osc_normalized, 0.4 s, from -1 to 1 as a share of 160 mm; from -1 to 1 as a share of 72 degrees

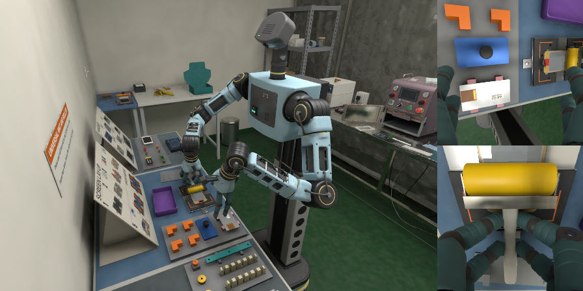R 423 -86 39, 0 -17 -99, 100 0 0, 6, tips 19 -11 130, 19 11 130, -19 13 131, -19 -13 131. L 422 195 147, 21 -36 -91, -4 -93 36, 112, tips 19 66 131, 19 -66 131, -19 -66 131, -19 66 131. Base. Camera 685 845 708, -36 -82 -45, -92 40 -1

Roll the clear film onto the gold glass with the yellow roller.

[0.001, 0.261, -0.003, 0.000, 0.000, 0.000, 1.00, 0.000, 0.000, 0.000, 0.000, 0.000, 0.000, 0.000, 0.000, 0.000, 0.000, 0.000, 0.000, 0.000, 0.002, 0.000, 0.000, 0.000, 0.000, -1.00, 0.000, 0.000, 0.000, 0.000, 0.000, 0.000, 0.000, 0.000, 0.000, 0.000, 0.000, 0.000, 0.000, 0.000, 0.000]
